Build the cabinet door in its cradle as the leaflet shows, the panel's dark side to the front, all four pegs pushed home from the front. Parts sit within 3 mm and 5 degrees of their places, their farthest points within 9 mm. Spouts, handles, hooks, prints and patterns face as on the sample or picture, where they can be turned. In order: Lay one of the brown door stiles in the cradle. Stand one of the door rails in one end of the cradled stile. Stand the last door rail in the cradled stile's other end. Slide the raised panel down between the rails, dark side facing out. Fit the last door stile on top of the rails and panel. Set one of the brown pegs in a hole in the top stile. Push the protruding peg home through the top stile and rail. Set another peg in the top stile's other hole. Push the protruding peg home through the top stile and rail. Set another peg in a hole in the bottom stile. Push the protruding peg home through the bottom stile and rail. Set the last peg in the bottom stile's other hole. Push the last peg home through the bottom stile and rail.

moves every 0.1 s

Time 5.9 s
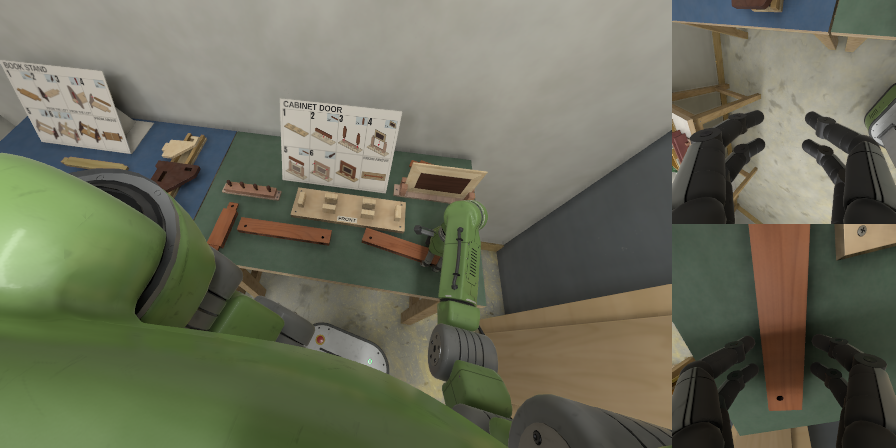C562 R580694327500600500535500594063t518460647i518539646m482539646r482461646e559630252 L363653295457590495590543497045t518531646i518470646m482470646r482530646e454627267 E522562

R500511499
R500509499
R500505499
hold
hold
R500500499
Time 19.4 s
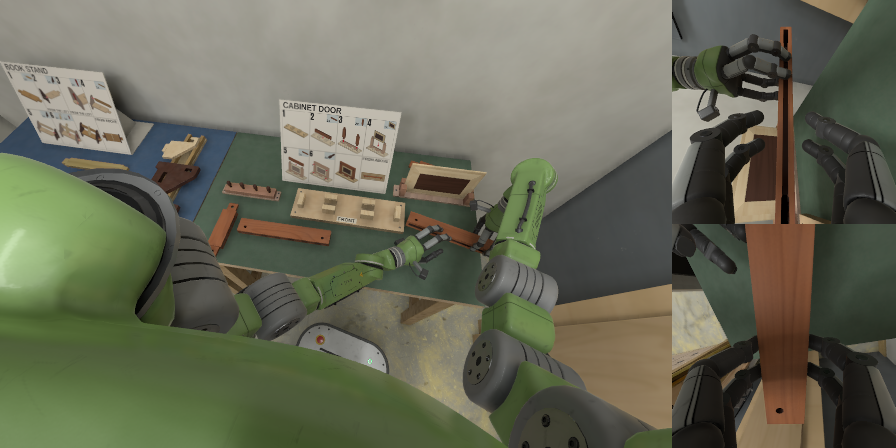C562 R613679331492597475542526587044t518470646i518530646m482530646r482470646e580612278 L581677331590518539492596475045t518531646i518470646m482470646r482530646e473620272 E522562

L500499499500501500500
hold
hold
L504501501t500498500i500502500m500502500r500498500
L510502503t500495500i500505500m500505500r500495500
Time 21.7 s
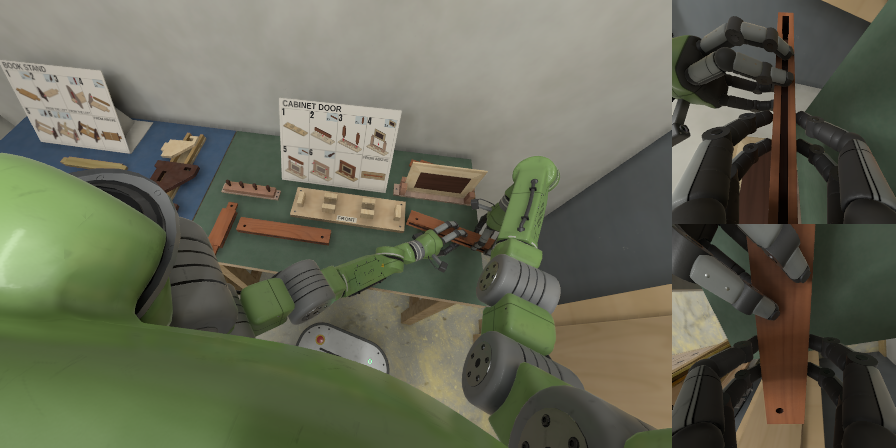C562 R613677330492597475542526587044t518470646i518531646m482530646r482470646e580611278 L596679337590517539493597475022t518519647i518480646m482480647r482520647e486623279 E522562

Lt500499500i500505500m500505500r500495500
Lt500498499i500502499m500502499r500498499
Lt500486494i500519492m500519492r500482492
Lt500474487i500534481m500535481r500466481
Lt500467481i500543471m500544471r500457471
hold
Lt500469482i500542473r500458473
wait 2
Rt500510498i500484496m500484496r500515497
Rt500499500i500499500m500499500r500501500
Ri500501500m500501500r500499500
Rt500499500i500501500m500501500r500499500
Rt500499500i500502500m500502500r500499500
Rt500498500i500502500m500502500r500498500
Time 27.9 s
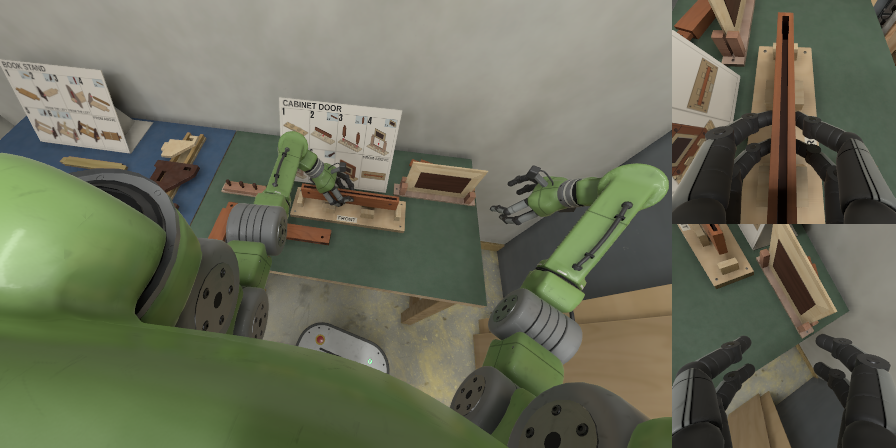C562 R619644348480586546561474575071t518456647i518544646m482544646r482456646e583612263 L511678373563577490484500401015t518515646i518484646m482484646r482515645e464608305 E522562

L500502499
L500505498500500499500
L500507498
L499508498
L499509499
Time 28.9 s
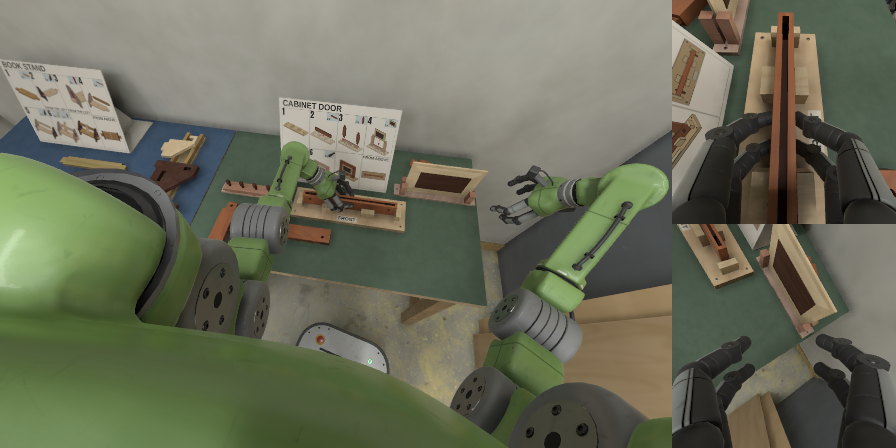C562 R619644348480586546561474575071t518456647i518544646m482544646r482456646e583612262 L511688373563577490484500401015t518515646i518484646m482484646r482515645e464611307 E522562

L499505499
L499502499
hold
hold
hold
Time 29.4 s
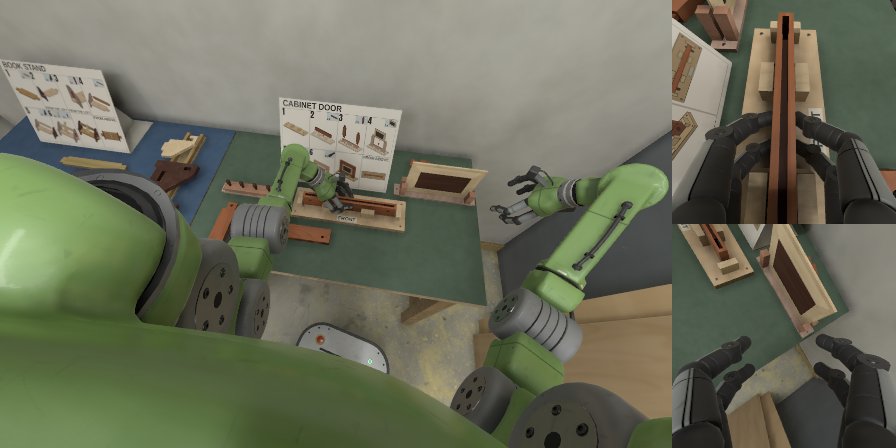C562 R619644348480586546561474575071t518456647i518544646m482544646r482456646e583612263 L511689373563577490484500401015t518515646i518484646m482484646r482515645e464612308 E522562

R499500500 L500501499t500476488i500534481m500535480r500467482
Lt500492497i500513496m500513495r500488496
Lt500501500i500500501m500500501r500500501
Lt500501500i500499500m500499500r500501500
Lt500501500i500499500m500499500r500501500
Lt500502499i500498499m500499499r500501499
Lt500505500i500495500m500495500r500505500
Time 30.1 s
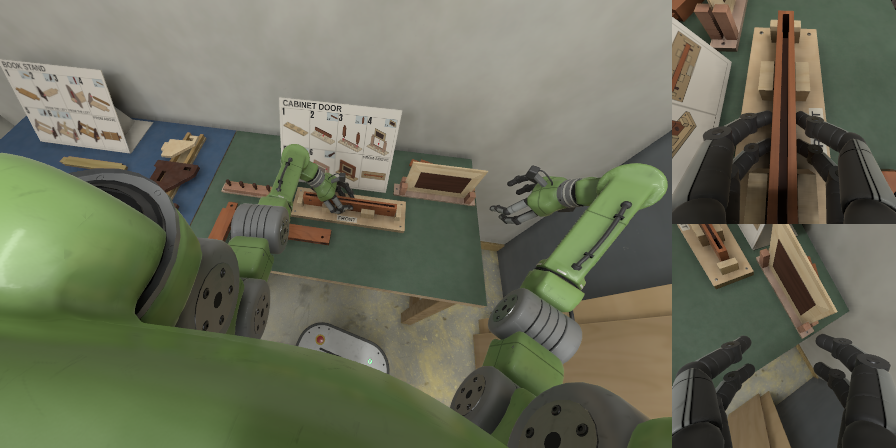C562 R619644348480586546561474575071t518456647i518544646m482544646r482456646e583612263 L511689373563577490484500401021t519518646i518481646m482481647r482518646e464612308 E522562

Lt500509500i500491500m500491500r500510500
Li500493500r500508500
Li500496500m500496500r500505500
hold
hold
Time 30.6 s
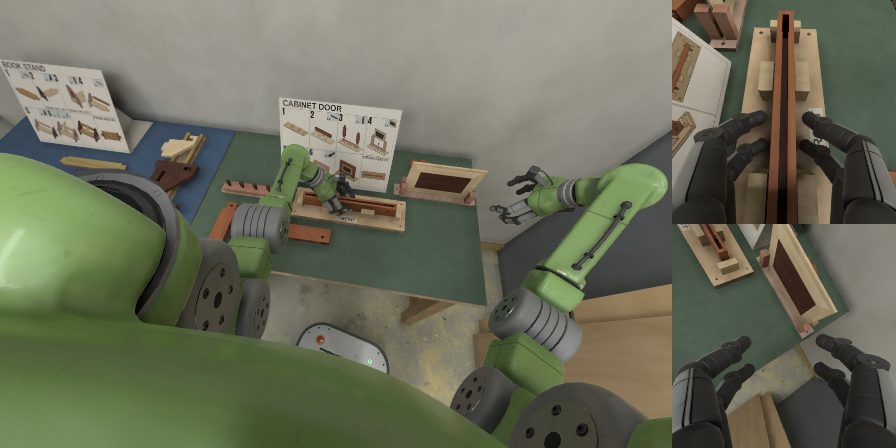C562 R619644348480586546561474575071t518456647i518544646m482544646r482456646e583612263 L511689373563577490484500401038t519527646i518473646m482473647r482527646e464612308 E522562

L497492500t500503500i500496500m500496500r500504500
L494484500t500509500i500491500m500491500r500509500
L492477500499500500500t500514500i500486500m500486500r500514500
L490473500498500500500t500513500i500486500m500486500r500514500
L488465501495500499500
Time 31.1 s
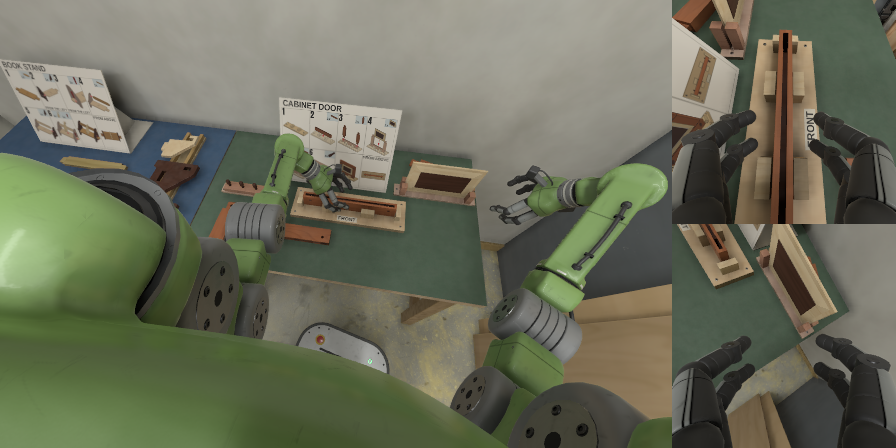C562 R619644348480586546561474575071t518456647i518544646m482544646r482456646e583612263 L507679373563577489484498401067t519542646i518459646m482459647r482541646e463608307 E522562

L487460500492500499500
L487454499490499500500
L489450496489498501500
L492447492490497502500
L496447487493496504500
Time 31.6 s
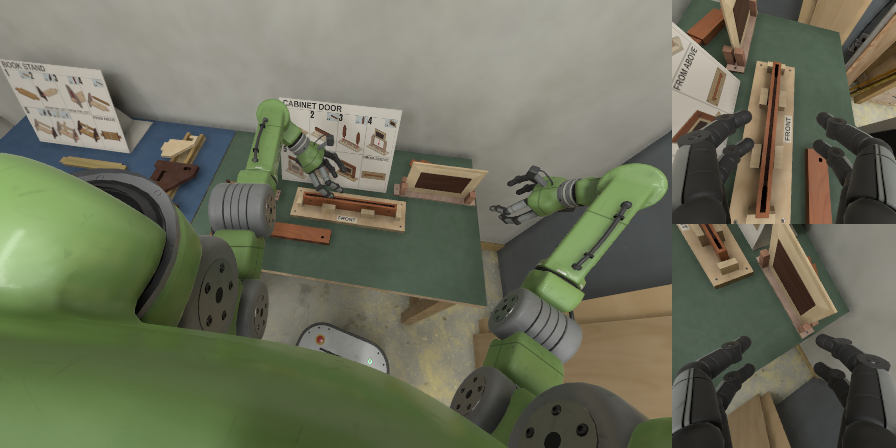C562 R619644348480586546561474575071t518456647i518544646m482544646r482456646e583612262 L502656372563575479488483402071t519544646i518456646m482456647r482544646e461595308 E522562

L500447483497494506500
L503448481500492507500
R500499498 L505451481503491507500
Re502503502 L506456483506489507500
L507463488508487505500
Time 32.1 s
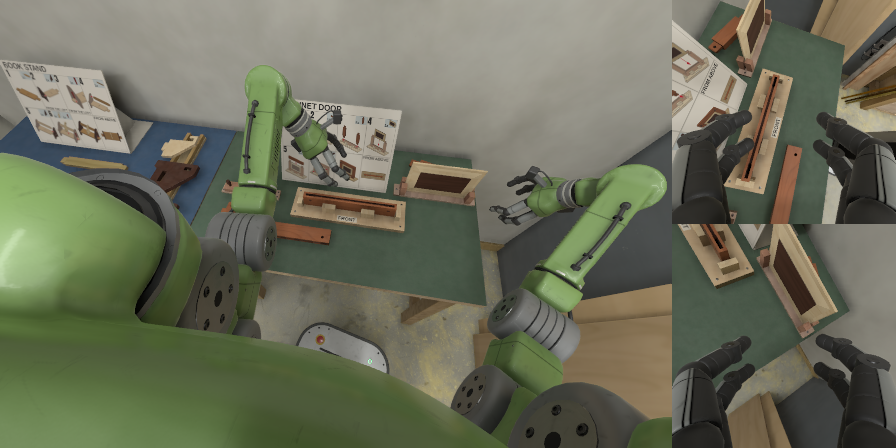C562 R619645348480586546561474575071t518456647i518544646m482544646r482456646e583613263 L503631364556583492506486401071t519544646i518456646m482456647r482544646e462597294 E522562

L505471494510486502500
L503481502510486498500
L500488509509487495500
L497496515508487493500
L496502518507488492500
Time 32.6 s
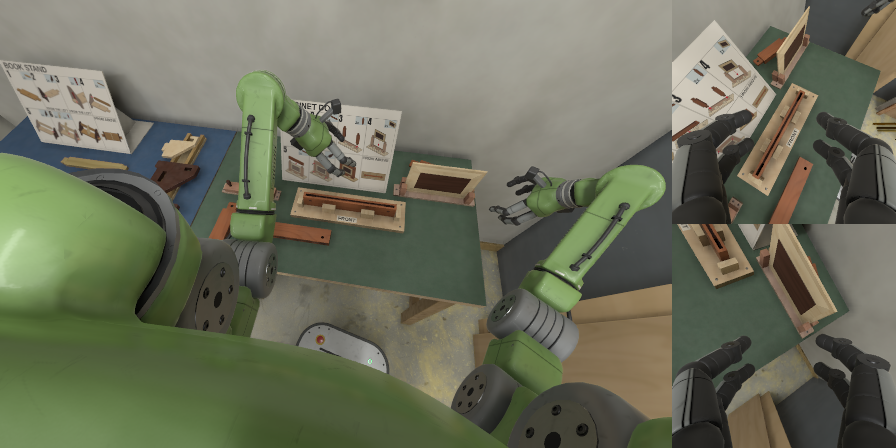C562 R619645348480586546561474575071t518456647i518544646m482544646r482456646e583613263 L504622369558578523534502406071t519544646i518456646m482456647r482544646e462605285 E522562

L496504516505491492500
L496504512504494494500
L497503507503496496500
L498501503502497498500
hold
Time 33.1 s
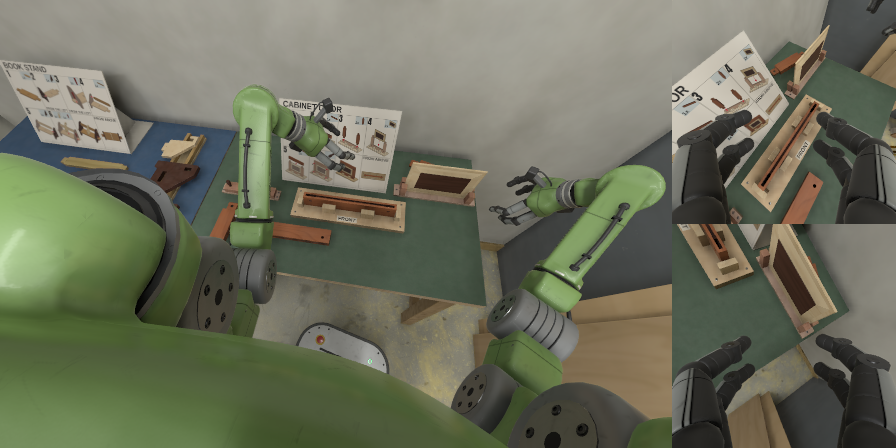C562 R619645348480586546561474575071t518456647i518544646m482544646r482456646e583613263 L503624374561572532542504409071t519544646i518456646m482456647r482544646e461609283 E522562

hold
hold
hold
B505501503
B514502509
B525502515
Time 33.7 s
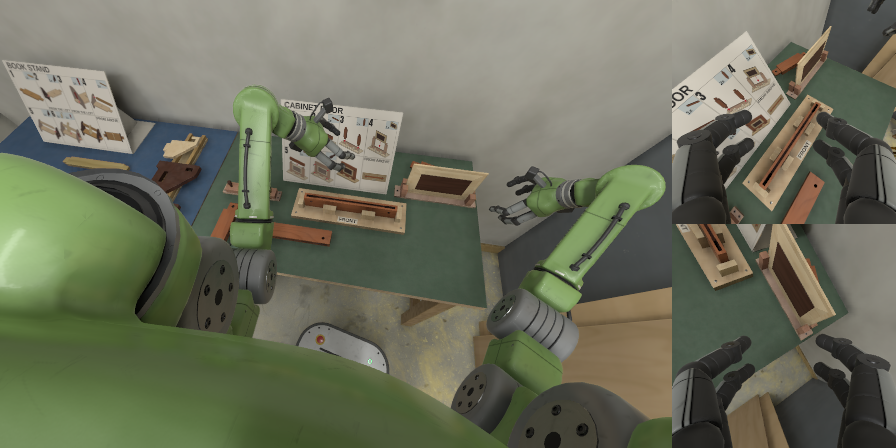C562 R619645348480586547561474575071t518456647i518544646m482544646r482456646e584614266 L503623374561572532542505410071t519544646i518456646m482456647r482544646e461610285 E522562

B535503521
B543504525
L501503505 B548505528
B550506530
B551506531
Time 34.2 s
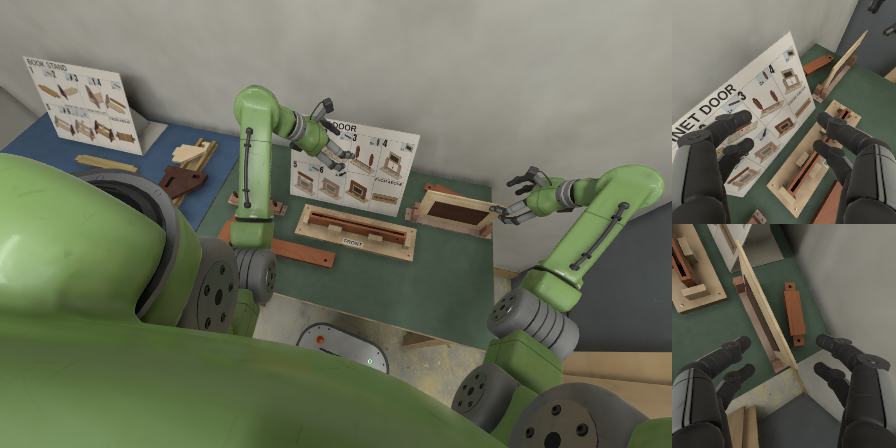C562 R619646348480586546561474575071t518456647i518544646m482544646r482456646e583613263 L503624374561572532542504410071t519544646i518456646m482456647r482544646e461610283 E522562

B549505529
B545505527
B538505524
B531503519
B521502513
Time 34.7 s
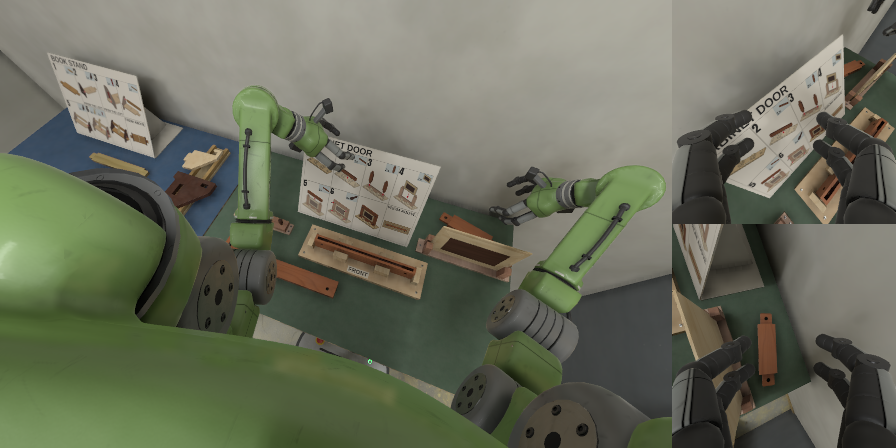C562 R619646347480587546561474575071t518456647i518544646m482544646r482456646e583614261 L503624373561572532542504410071t519544646i518456646m482456647r482544646e461610281 E522562

B511501507
hold
hold
hold
hold
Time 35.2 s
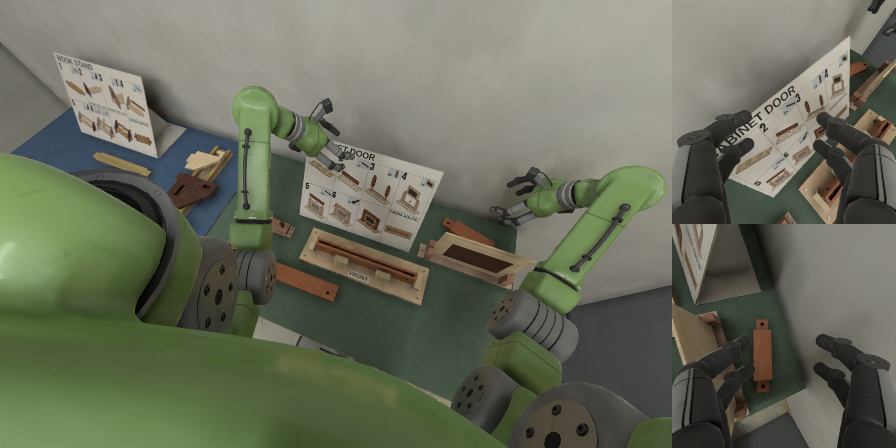C562 R619645348480586546561474575071t518456647i518544646m482544646r482456646e583614264 L503623374561572532542505410071t519544646i518456646m482456647r482544646e461610284 E522562

hold
hold
hold
hold
hold
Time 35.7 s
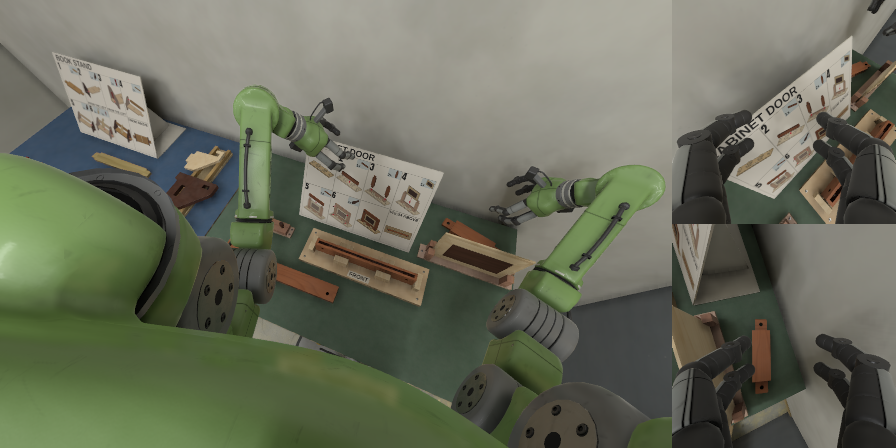C562 R619645348480586546561474575071t518456647i518544646m482544646r482456646e583613262 L503624374561572532542504410071t519544646i518456646m482456647r482544646e461610283 E522562

hold
R499508498498501497500 L492507499498497500500
R498518498495502495500e497502501 L485516500496493500500e498508496
R497526497492502493500e491508502 L480521500496491500500e499506497
R497530496491503491500e495506502 L479521500496491500500e497508493
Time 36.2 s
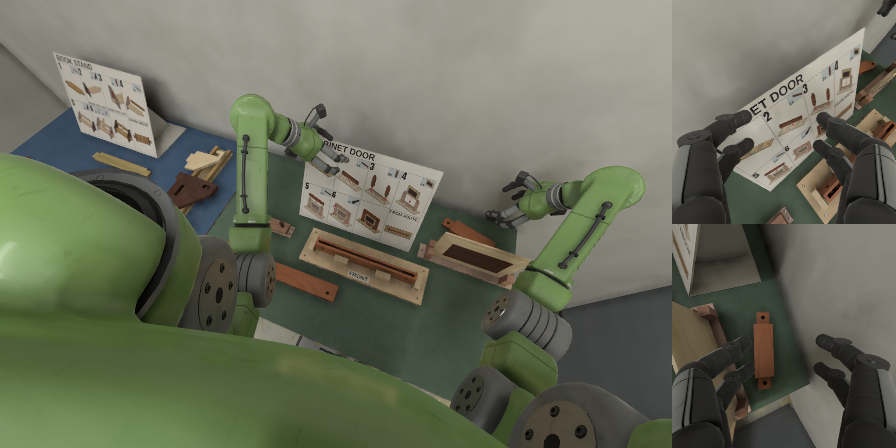C562 R619652347486590541561475575071t518456647i518544646m482544646r482456646e581615263 L498629374559574534550501413071t519544646i518456646m482456647r482544646e460611281 E522562

R496536495490503489500 L480519499496491500500
R495540494489503488500 L484515499497493500500
R496540494489504489500 L489510499498495500500
R497535495490504490500 L494506499498497500500
R498527496492503492500 L498502499
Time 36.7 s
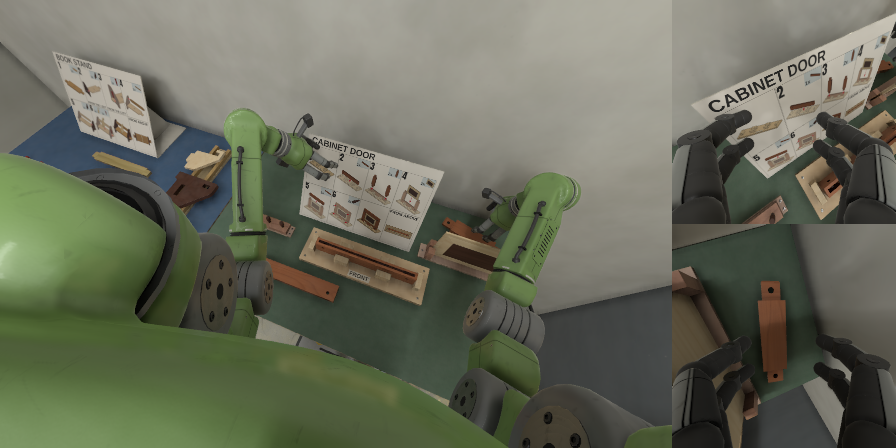C562 R618672344506597522561478576071t518456647i518544646m482544646r482456646e575620264 L491636374555575536559496419071t519544646i518456646m482456647r482544646e460613279 E522562

R498519497495501494500
R499511498497501496500
R499505498498501498500
R499501498
hold
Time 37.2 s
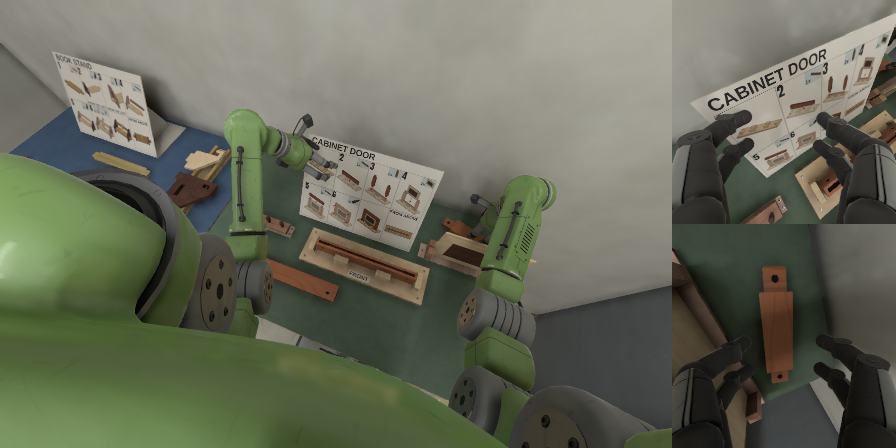C562 R618678343513598516561479576071t518456647i518544646m482544646r482456646e573621265 L491636374555576536559495420071t519544646i518456646m482456647r482544646e460613279 E522562

hold
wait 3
R501500499 L500500499
L501500499
hold
L500499499
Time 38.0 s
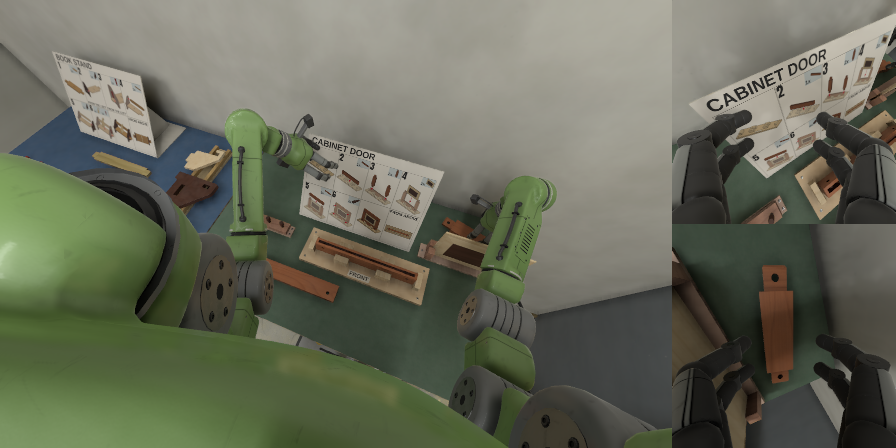C562 R618678343513598516561479576071t518456647i518544646m482544646r482456646e573621265 L491636374555576536559495420071t519544646i518456646m482456647r482544646e460613279 E522562

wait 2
R499499499
R498499498
Re498505499
R498499498
R499499498
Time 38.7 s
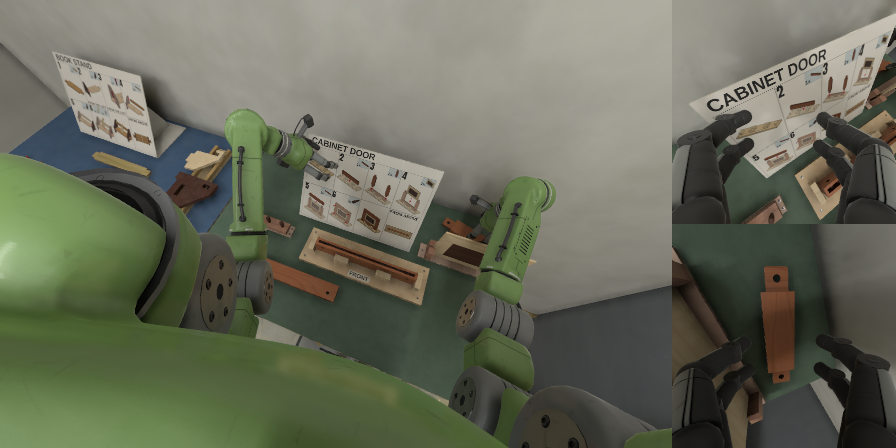C562 R617678343513598516561479576071t518456647i518544646m482544646r482456646e573622265 L491636374555576536559495420071t519544646i518456646m482456647r482544646e460613279 E522562

R499499498
hold
hold
R501508501497500502500t500503500i500497500m500497500r500503500
R502516503493499505500i500495500m500495500r500505500
R503521504492499506500t500510499i500485499m500485499r500515499
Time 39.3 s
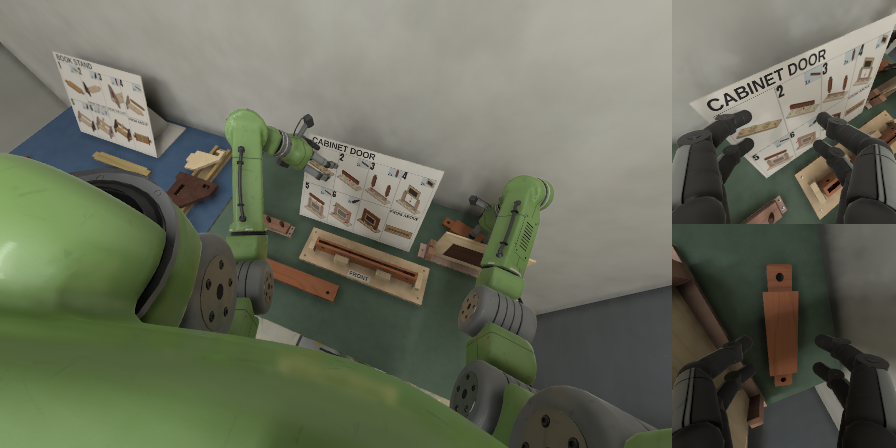C562 R618681343511599513561483577069t518457647i518543646m482543646r482457646e575620269 L491636374555576536559495420071t519544646i518456646m482456647r482544646e460613279 E522562

R503523503492500506500t500502500i500498500m500498500r500503500
R503524502494500505500i500502500r500498500
R502522501495500504500
R501518499497500503500
R500513499
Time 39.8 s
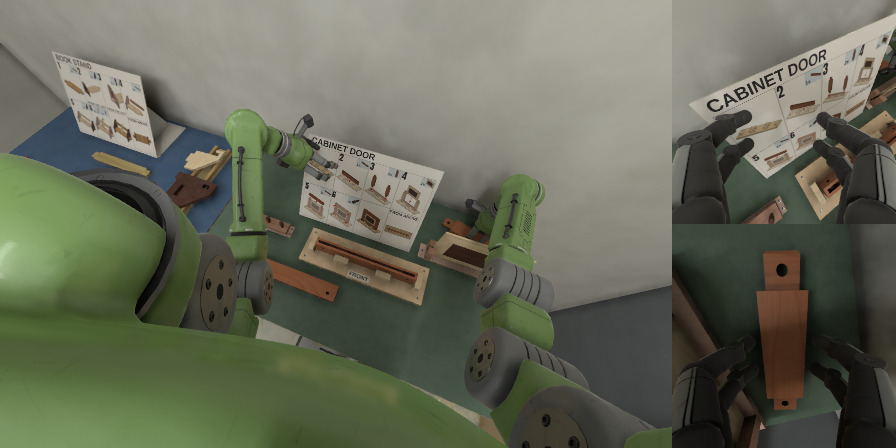C562 R619693344501600500562499579062t518460647i518539646m482539646r482461646e581614278 L491636374555576536559495420071t519544646i518456646m482456647r482544646e460613278 E522562

R500508499
R499505499
hold
hold
R500499499
hold
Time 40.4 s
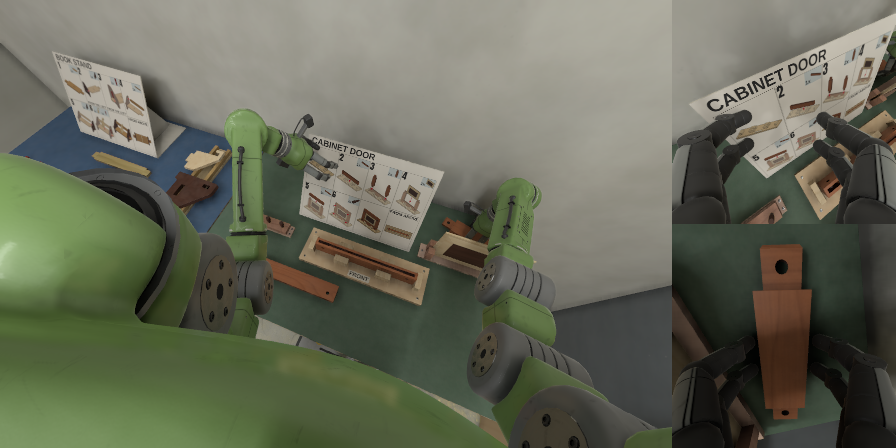C562 R619697344500600500562500579063t518460647i518540646m482539646r482460646e582614279 L491636374555576536559495420071t519544646i518456646m482456647r482544646e460613278 E522562

Rt500503500i500497500m500497500r500503500
Rt500505500i500495500m500495500r500505500
Rt500505500
Rt500505500i500495500m500495500r500505500
Rt500505500i500495500m500495500r500505500
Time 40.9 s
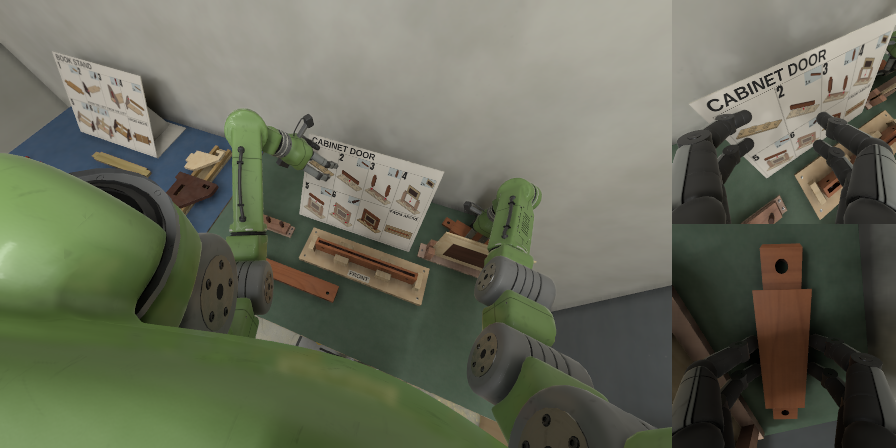C562 R619697344500600500562500579051t518466647i518534646m482534646r482466646e582614279 L491636374555576536559495420071t519544646i518456646m482456647r482544646e460613279 E522562

Rt500505500i500495500m500495500
Rt500505500i500495500m500495500r500505500
Rt500501500i500499500m500499500r500501500
Rt500510497i500486497m500486497r500514497
Rt500519494i500472491m500473491r500527492
Rt500525491i500464486m500465486r500534487
Ri500465487m500466487
Rr500533488
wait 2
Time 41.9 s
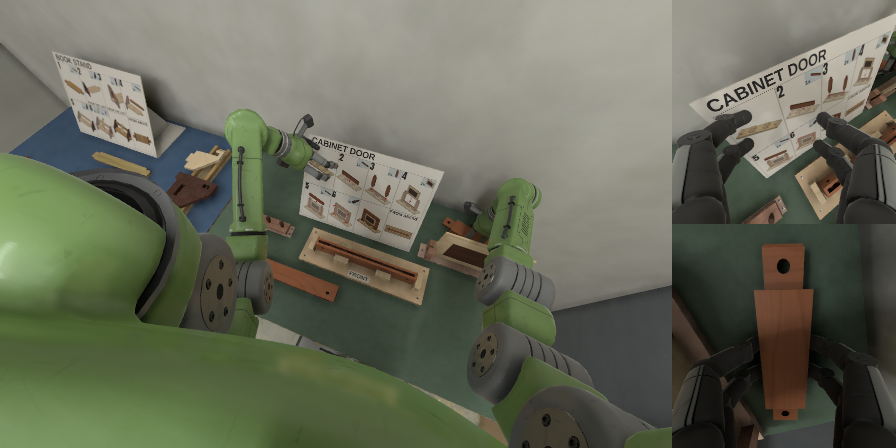C562 R619697344500600500562500579043t518471646i518530646m482530646r482470646e582614279 L491636374555576536559495420071t519544646i518456646m482456647r482544646e460613278 E522562

R499493499 L500499498502502497500
R500485499 L501498497503504494500
R500477499502501500500 L501497495504506492500
R500471498504502500500 L502496494504508491500
R500463498507503500500e495506484 L503495494505509489500
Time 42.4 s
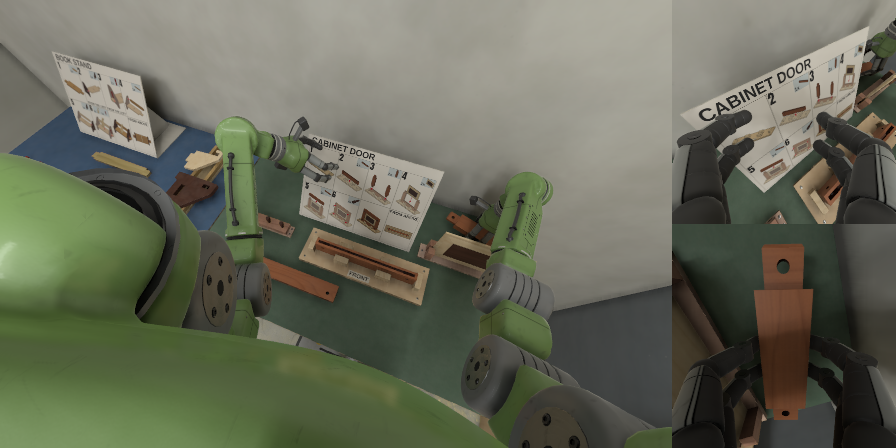C562 R619686344501600505563496577043t518471646i518530646m482530646r482470646e580615276 L492635373567566534550494414071t519544646i518456646m482456647r482544646e459615277 E522562

R501456498511504500500e494508481 L504494493505510487500
R502451498514505500500 L505493492505511486500
R503448497516505500500 L506491490506512486500
R503447497516506501500 L507490488506512487500
R503447498517506501500 L508487487505512487500
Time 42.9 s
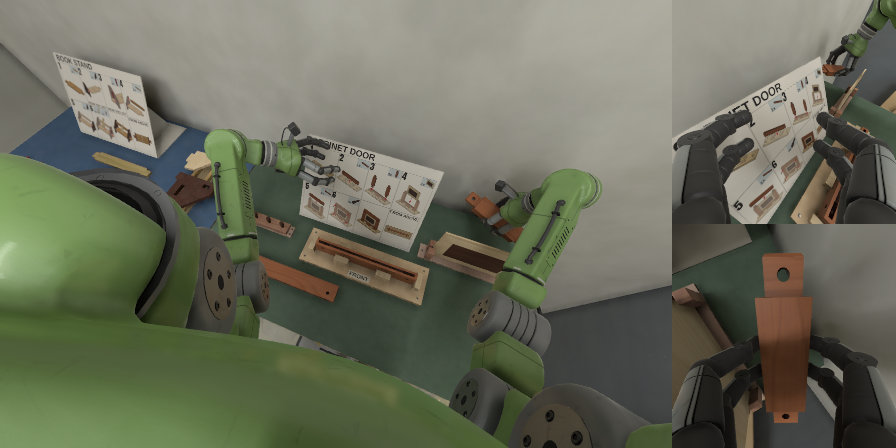C562 R621660344502595531571476567043t518471646i518530646m482530646r482470646e577618264 L496630368587544524529493405071t519544646i518456646m482456647r482544646e457616278 E522562

R503451498516506500500 L510486486504512487500
R502457498514505500500 L512485484504512487500
R501466499511504500500 L513484482505513487500
R501475499508503500500 L514484481505513488500
R501485499505502501500 L513486482504512489500
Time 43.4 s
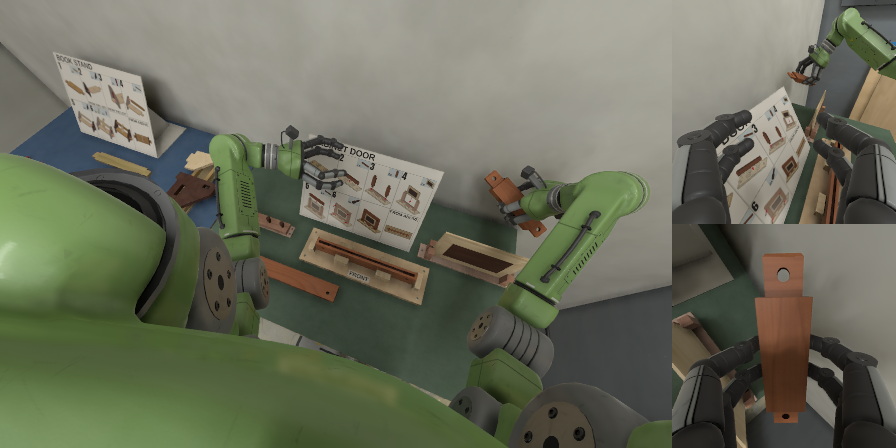C562 R622642345506587550575463555043t518471646i518530646m482530646r482470646e575618257 L503622360597524507508497400071t519544646i518456646m482456647r482544646e457616280 E522562

R501491499 L512489484504511490500
R500497499501500500500 L509491487503509492500
L507494490502506494500
L504496494502504497500
L502498496501503498500
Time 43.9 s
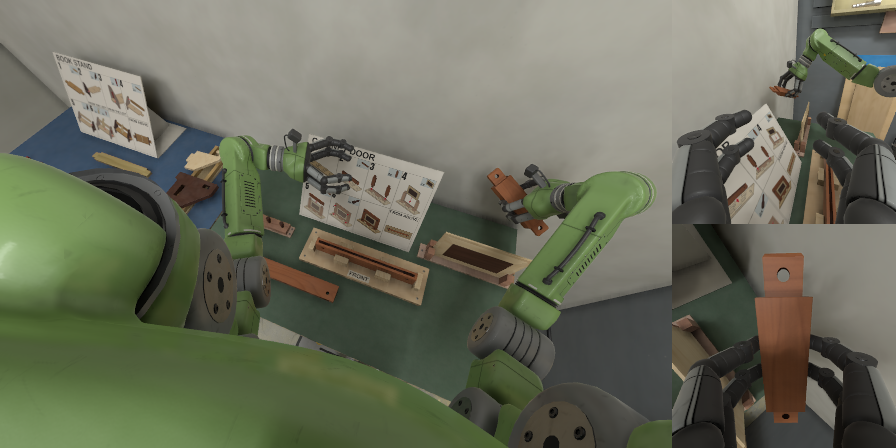C562 R622640345506585552576462554043t518471646i518530646m482530646r482470646e575618256 L508618353599511494494502400071t519544646i518456646m482456647r482544646e458616281 E522562

hold
L500499499500500500500
L499499499
hold
hold
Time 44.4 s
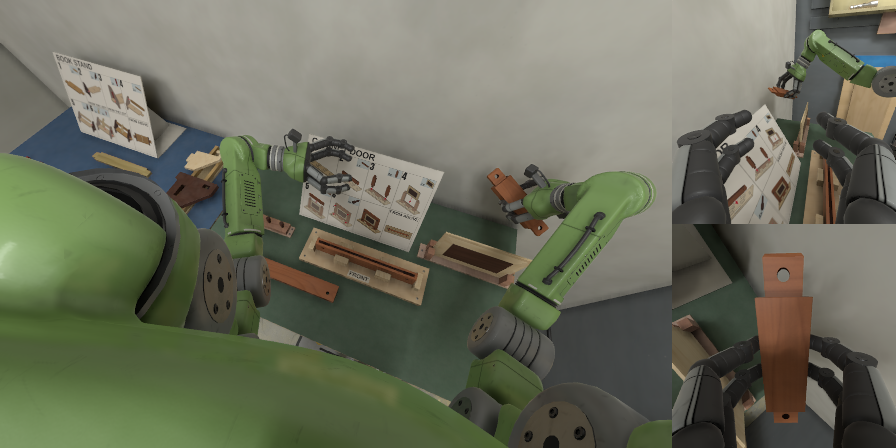C562 R622640345505585552575463554043t518471646i518530646m482530646r482470646e575618256 L508618353599511493493503400071t519544646i518456646m482456647r482544646e458616281 E522562

B497504500
B492510500
B486517500
B481523500
B476530500
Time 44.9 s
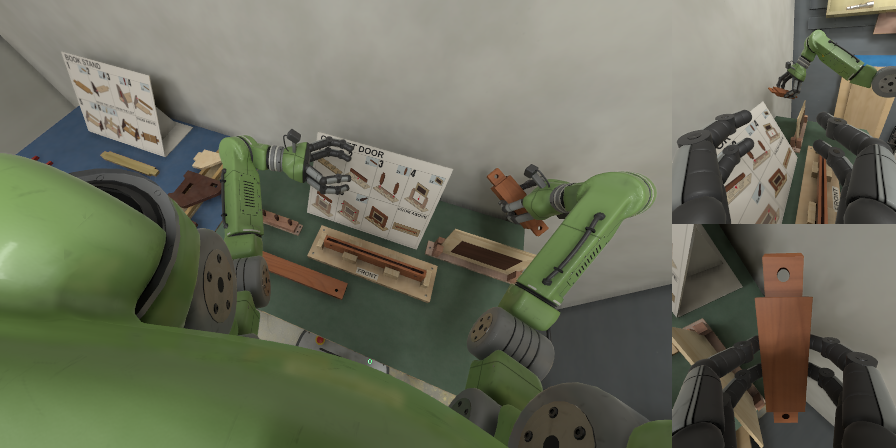C562 R621641344505585552576463554043t518471646i518530646m482530646r482470646e575618256 L507618353599511493493503400071t519544646i518456646m482456647r482544646e458616281 E522562

B471537500
B466542500
B463546499
B460549499
B458552500
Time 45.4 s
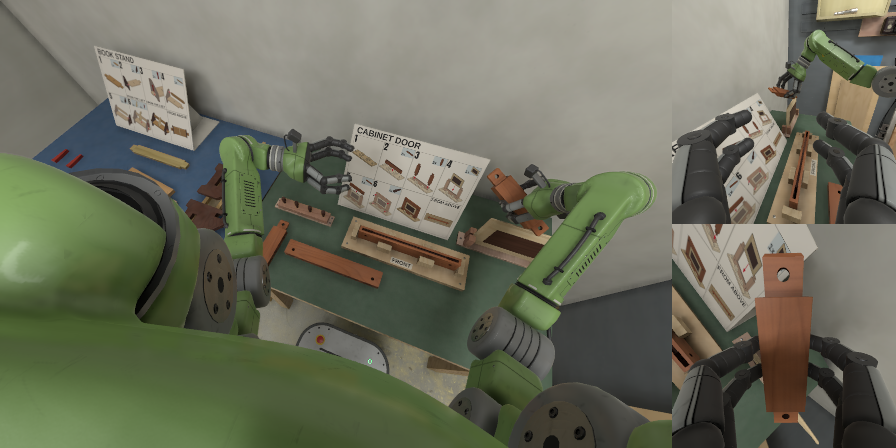C562 R621640344505585552576463554043t518471646i518530646m482530646r482470646e578618257 L508618353599511493493503400071t519544646i518456646m482456647r482544646e460616282 E522562

B456554500
B455555500
B455555499
B456555500
R500499499 B458553500
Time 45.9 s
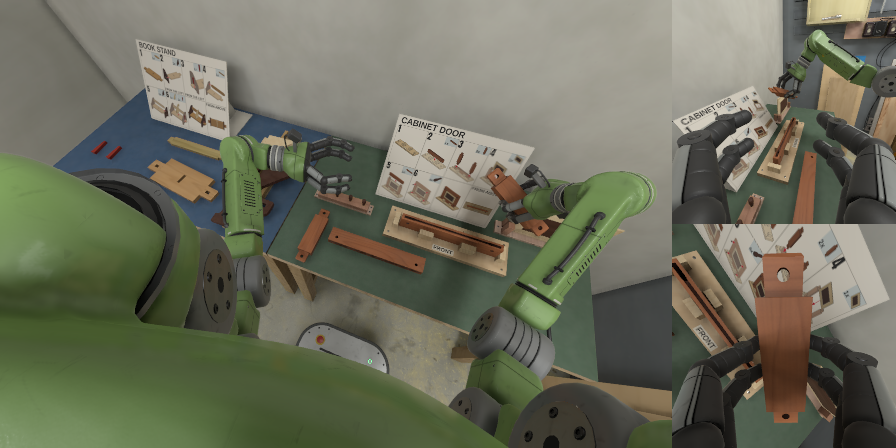C562 R622640345506585552575462554043t518471646i518530646m482530646r482470646e579618258 L508618353599511493493503400071t519544646i518456646m482456647r482544646e462616283 E522562

B459551500
B462547499
B466543499
B470537500
B474532500
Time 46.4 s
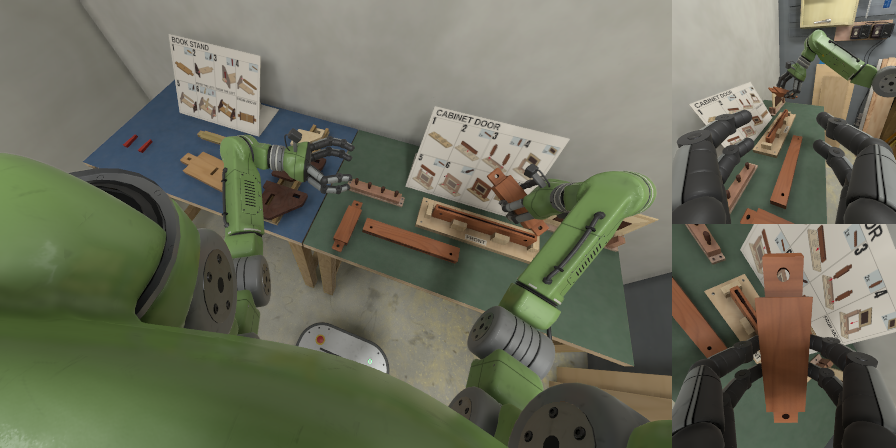C562 R622640345506585552575462554043t518471646i518530646m482530646r482470646e578618257 L508618354599510493493503400071t519544646i518456646m482456647r482544646e461616283 E522562

B479526500
B484519500
B490512500
hold
hold
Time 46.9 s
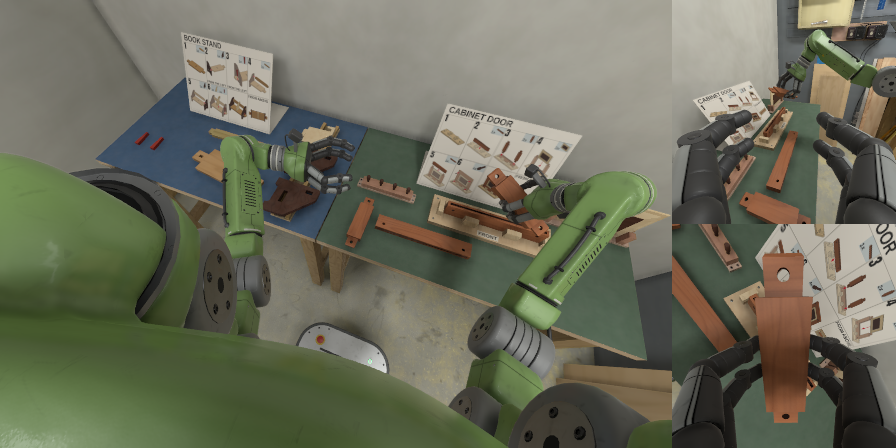C562 R623640345506585552575462554043t518471646i518530646m482530646r482470646e576618257 L509618354599510493493503400071t519544646i518456646m482456647r482544646e459616282 E522562

hold
hold
hold
hold
hold
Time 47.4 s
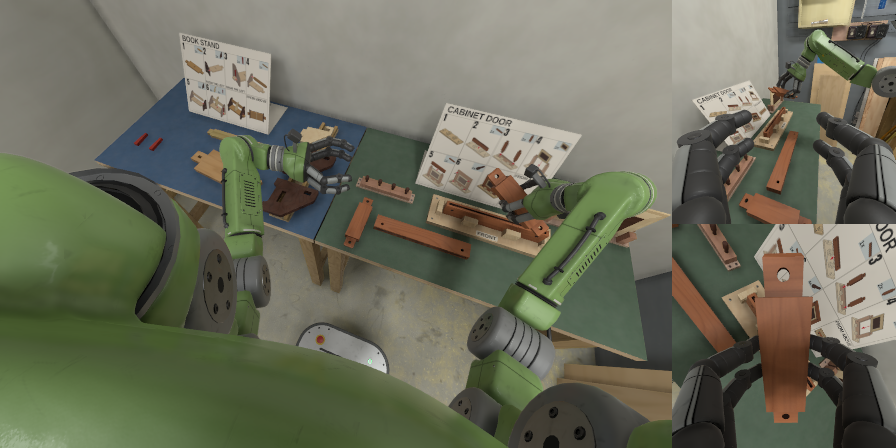C562 R622640344506585552575462554043t518471646i518530646m482530646r482470646e575618256 L508618353599511493493503400071t519544646i518456646m482456647r482544646e458616281 E522562

hold
hold
hold
E493500
E471500
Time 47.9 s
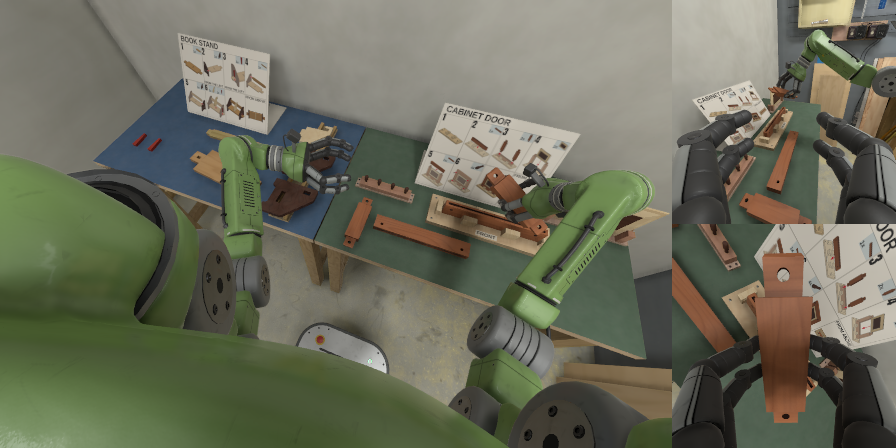C562 R620640346505585552575463555043t518471646i518530646m482530646r482470646e574618257 L506618353599511495494503400071t519544646i518456646m482456647r482544646e457616281 E521562

E441500
E415500
E408500
E424500
hold
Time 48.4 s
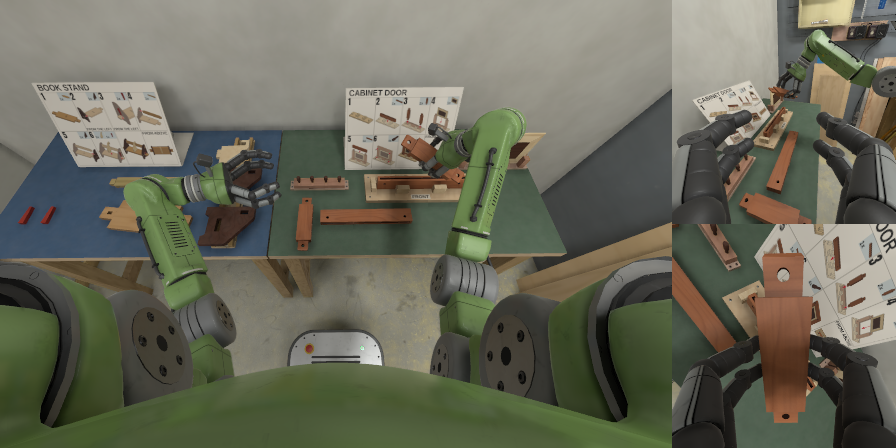C562 R568640383484585550547463580043t518471646i518530646m482530646r482470646e560618284 L460618345594511534534503406071t519544646i518456646m482456647r482544646e443616259 E498562

hold
hold
hold
hold
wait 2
R498500500502502502500 L495507501500500504500
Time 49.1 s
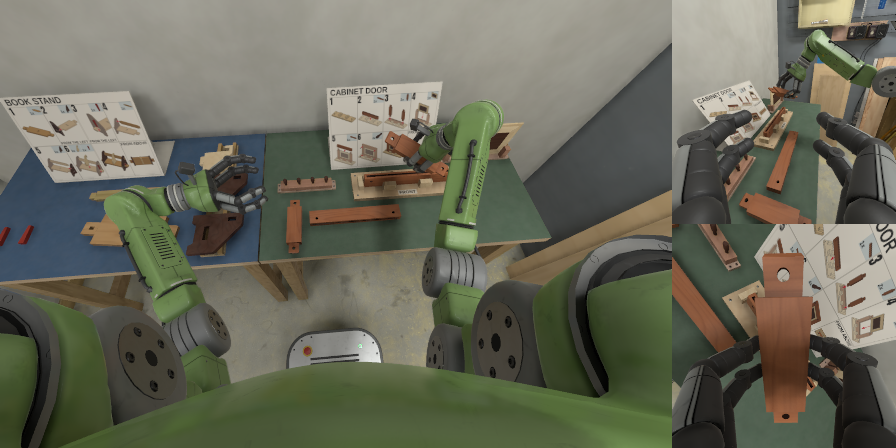C562 R561640386482585549544463582043t518471646i518530646m482530646r482470646e558618286 L455618343592511538538503407071t519544646i518456646m482456647r482544646e442616257 E495562

R495502501505504505500 L490516503500499508500
R493503501507505508500 L485523504501499511500
R492503502508506509500 L483528505501499513500
R490504503509507510500 L480534506501498515500
R488506503510508512500 L477538508501498518500
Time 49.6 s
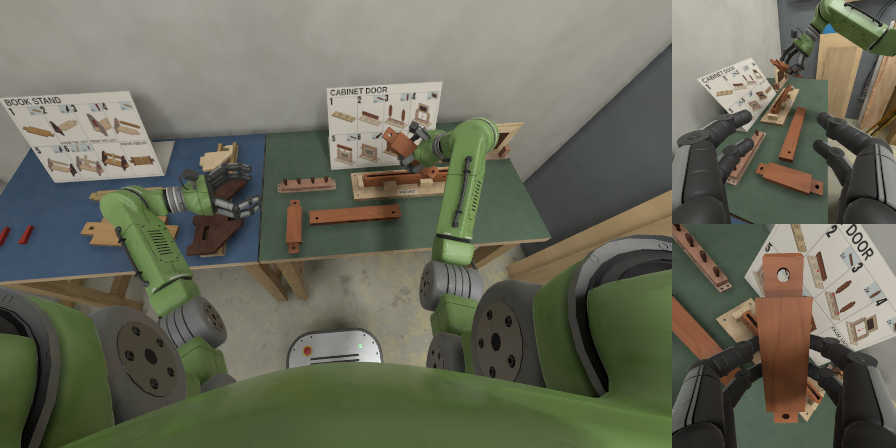C562 R557642388476576560557460572043t518471646i518530646m482530646r482470646e557623280 L447632346587529540538511408071t519544646i518456646m482456647r482544646e438617260 E495562

R487505504511508513500 L476540509501498519500
R488506504511509513500 L476540509500498519500
R488506504512509512500 L476540508500498519500
R488506503512509512500 L477539508501498519500
R487505503511508513500 L479537507501497518500
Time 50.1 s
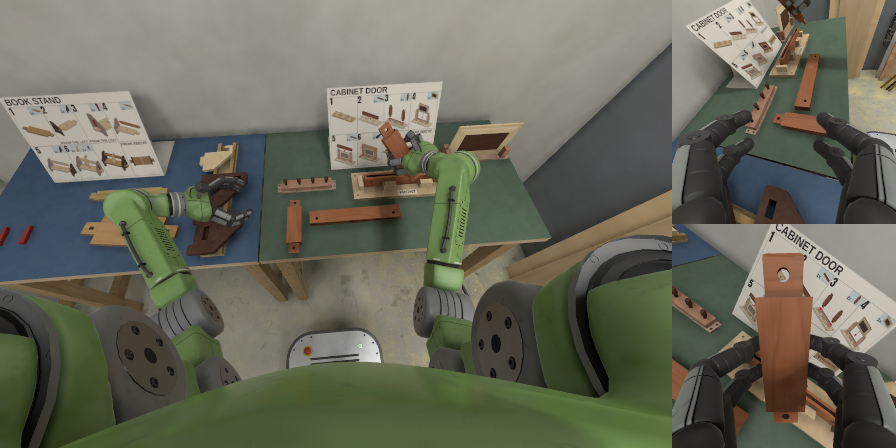C562 R551645391472558576574463555043t518471646i518530646m482530646r482470646e554630269 L435652351574553542535523409071t519544646i518456646m482456647r482544646e435621264 E495562

R488505504511508513500 L481532507501497517500
R488506504511509513500 L486525505501498513500
R487506504512509513500 L490518504500499509500
R487506504512509513500 L494510502500499506500
R488506504511509512500 L497505501
